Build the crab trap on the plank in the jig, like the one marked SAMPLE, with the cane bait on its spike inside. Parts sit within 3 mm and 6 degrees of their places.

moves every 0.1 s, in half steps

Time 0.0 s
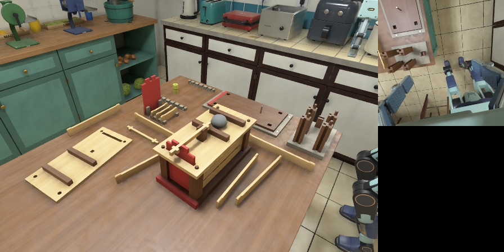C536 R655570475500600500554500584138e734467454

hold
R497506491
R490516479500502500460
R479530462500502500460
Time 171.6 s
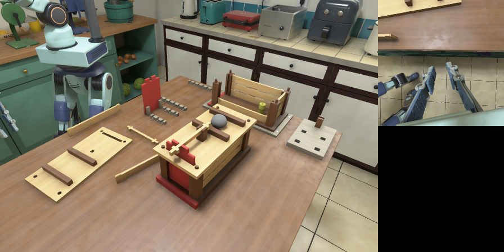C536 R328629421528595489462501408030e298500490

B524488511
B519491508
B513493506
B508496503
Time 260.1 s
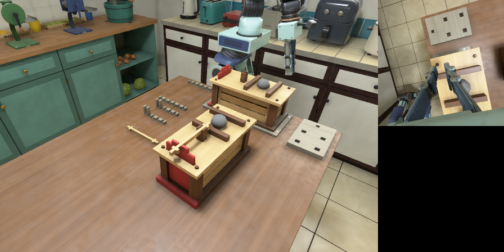C536 R603590476521597484439501421020e583479564

R557498478492498491500
R540500484
R520498492497500497500
hold
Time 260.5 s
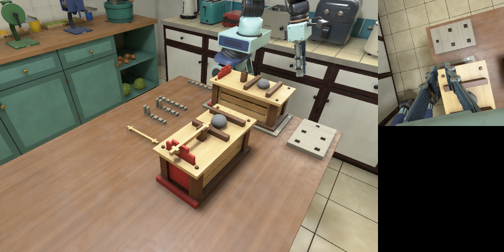C536 R610590473524595482440500420020e585480562

hold
hold
B499500500
B495500500
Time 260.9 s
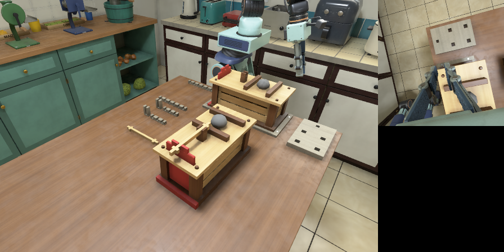C536 R610590473524595482440500420020e584480562

B488499500
B480498500
R497500500 B472497500
B463496500
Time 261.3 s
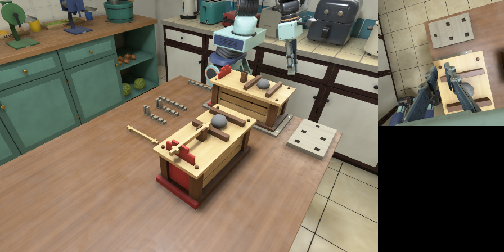C536 R602590478524595482440500420020e577480567

B456496500
B450495500
B446495500
B440494501
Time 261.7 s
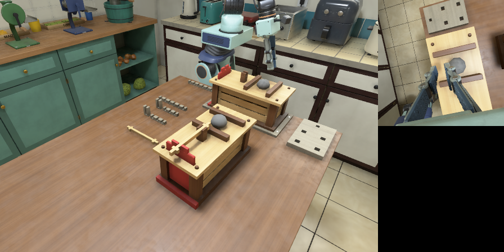C536 R583590491524595482440500420020e560480578

B436494501
R499498501 B434494500
B431494500
B430493500
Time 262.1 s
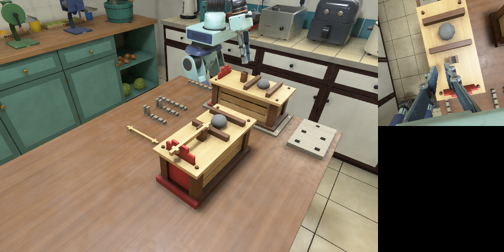C536 R558590507524595482440500420020e536480594

B429493500
B432494500
B433494500
B437494500
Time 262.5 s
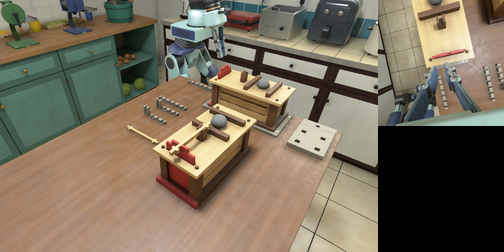C536 R533590524525595482440500420020e510480611

B442494500
B446495501
B451495501
B457496500
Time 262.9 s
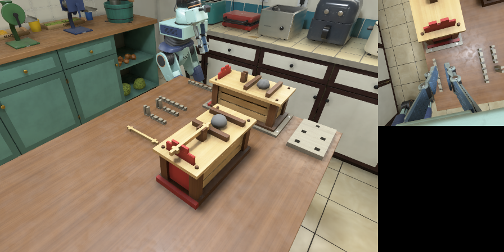C536 R513589537525595481440500420020e490480624

B466497500
B473498500
B481498500
B489499500
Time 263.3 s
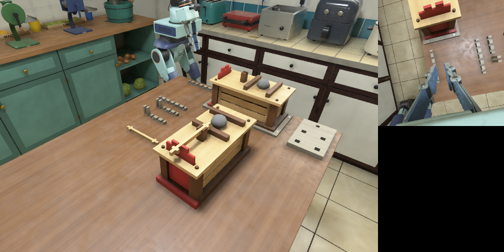C536 R504589543525595481440500420020e479480631

hold
hold
hold
hold
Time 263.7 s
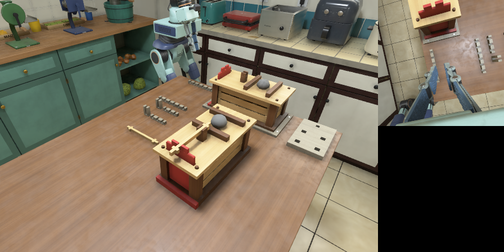C536 R504590543525595482440500420020e479480632

hold
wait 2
B500499500
B500495500
B499491500
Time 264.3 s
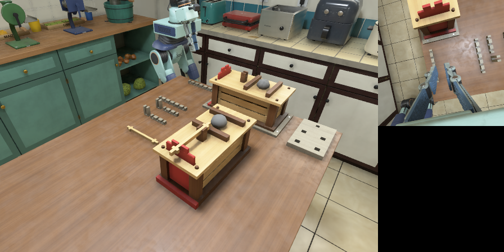C536 R504590542525595482440500420020e478480631

B498487500
B497484500
B497481500
B496478500
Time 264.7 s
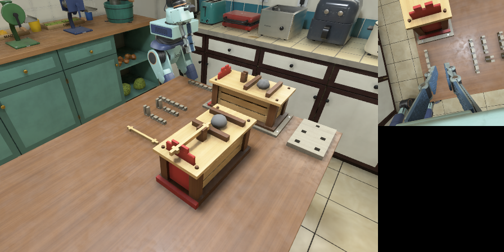C536 R499590538525595482440500420020e473480627

B496474499
B496471499
B495469500
B495467500
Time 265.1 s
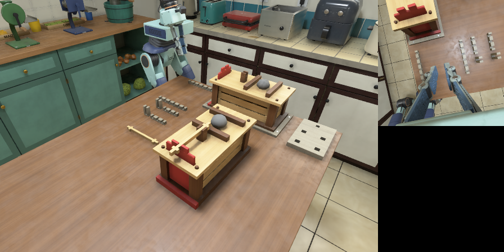C536 R489590529525595482440500420020e464480618

B494465500
B494464499
B494463499
B495462500
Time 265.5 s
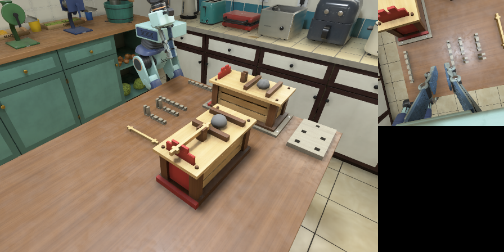C536 R476590517525595482440500420020e452480607

B494462500
B494462500
B494462499
B495464499
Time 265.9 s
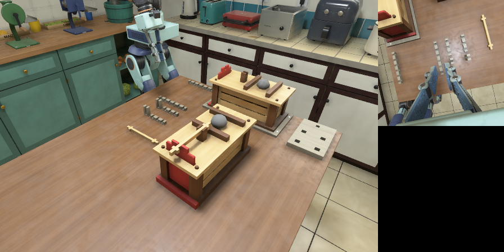C536 R463590505525595482440500420020e439480596

B495464500
B495466500
B495469500
B495472500
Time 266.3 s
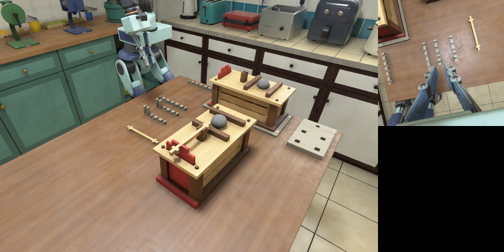C536 R452590495525595482440500420020e428480586

B496474500
B496477499
B497480499
B497483500
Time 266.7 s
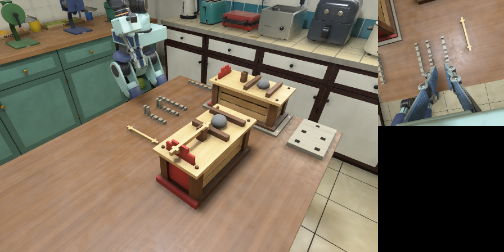C536 R445590489525595482439500420020e420480579

B498487500
B499491500
B499495500
hold
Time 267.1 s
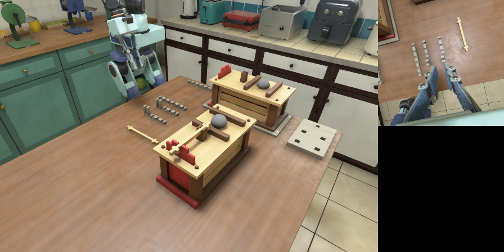C536 R442590486525595482439500420020e417480576

hold
hold
hold
hold
R500512489
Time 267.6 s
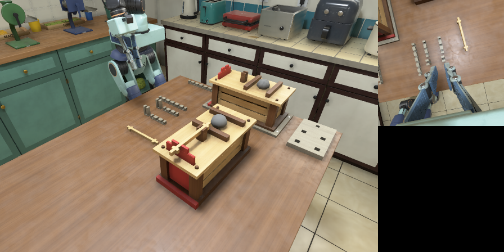C536 R442590487525595481439500420020e417480576

R502524476
R503542460
R504552449
R505562439
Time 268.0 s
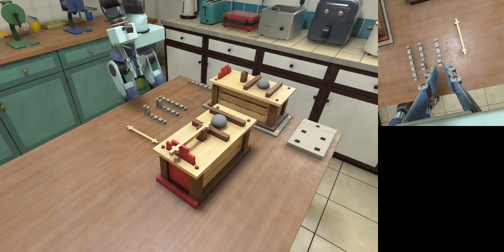C536 R443598479524595482440500420020e417487567

R505568434
R507570432
R505570431
R505570431
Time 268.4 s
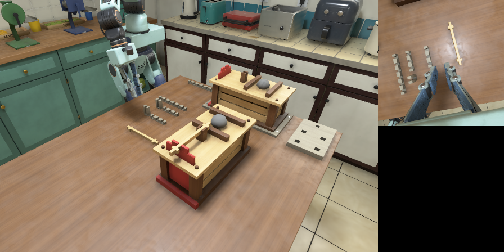C536 R444613464524595483440501420020e418502552

R505572431
R505570434
R505564436496500499500
R504554449
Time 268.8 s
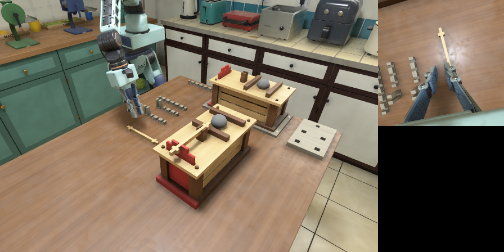C536 R445628450525595482440501420020e420523540

R503544463497500500500
R502532476
R502522484
R500512492
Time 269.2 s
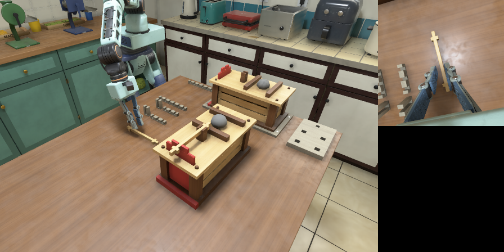C536 R445636444525595482440500420020e421534537

R500504497
hold
hold
hold
